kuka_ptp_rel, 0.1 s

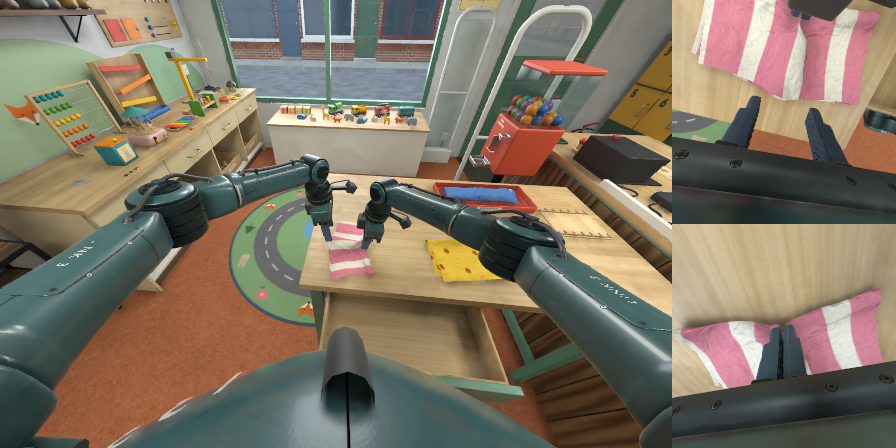R joints 69 10 -85 46 82 -72 -53, 584 -73 824, 0 15 -99, -100 4 0, 2. L joints 78 9 -92 50 91 -74 -50, 584 41 884, 0 -16 -99, -100 1 0, 51. Torso joints 435. Base. Head 2 44. Camera 111 3 1367, 72 3 -69, 4 -100 0

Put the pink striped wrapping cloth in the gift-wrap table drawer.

R: PTP_REL {A1 0.34, A2 0.39, A3 0.14, A4 0.99, A5 -0.05, A6 -0.48, A7 0.60}
R: GRIP(1.4)
L: PTP_REL {A1 0.01, A2 0.02, A3 0.00, A4 0.06, A5 -0.01, A6 0.00, A7 0.04}
